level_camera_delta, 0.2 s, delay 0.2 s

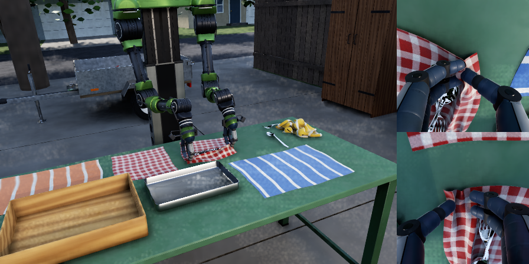R -77 644 1252, -2 100 5, -38 -5 92, 19, tips 0 -19 145, 12 17 146, -12 17 146. L 131 632 1335, 2 100 -4, 38 -5 -92, 0, tips 0 5 143, 12 -6 145, -12 -7 145. Base. Camera 673, -2 39 92, 100 5 0

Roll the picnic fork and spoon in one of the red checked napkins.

R500495500499508500507t500497500i500503500m500503500 L500500500t500491495i500507497m500507497 B500500500
